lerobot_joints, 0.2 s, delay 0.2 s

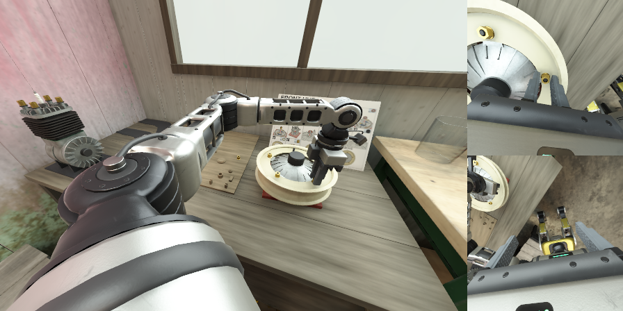R joints 163 -9 -133 54 -7 108 -135, 340 25 488, 0 0 -100, 0 -100 0, 110. L joints 89 49 -87 91 89 -93 5, 489 259 117, 0 0 -100, -60 -80 0, 21. Torso joints 360. Base. Head 60 35. Camera 85 76 451, 42 71 -57, 86 -51 0
{"right_j1.pos": 162.7, "right_j2.pos": -8.7, "right_j3.pos": -132.9, "right_j4.pos": 53.7, "right_j5.pos": -7.2, "right_j6.pos": 108.1, "right_j7.pos": -134.9, "right_grip.pos": 100, "left_j1.pos": 89.5, "left_j2.pos": 49.0, "left_j3.pos": -87.1, "left_j4.pos": 90.6, "left_j5.pos": 89.4, "left_j6.pos": -92.6, "left_j7.pos": 4.7, "left_grip.pos": 19, "t1.pos": 359.9, "forward.pos": 0.0, "left.pos": 0.0, "turn_left.pos": 0.0, "pan.pos": 59.6, "tilt.pos": 34.5}

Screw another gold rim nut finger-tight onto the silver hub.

{"right_j1.pos": 162.8, "right_j2.pos": -8.6, "right_j3.pos": -132.9, "right_j4.pos": 54.0, "right_j5.pos": -7.2, "right_j6.pos": 107.8, "right_j7.pos": -134.9, "right_grip.pos": 100, "left_j1.pos": 89.2, "left_j2.pos": 49.1, "left_j3.pos": -86.9, "left_j4.pos": 90.6, "left_j5.pos": 89.3, "left_j6.pos": -92.5, "left_j7.pos": 57.3, "left_grip.pos": 19, "t1.pos": 360.7, "forward.pos": 0.0, "left.pos": 0.0, "turn_left.pos": 0.0, "pan.pos": 59.5, "tilt.pos": 34.5}
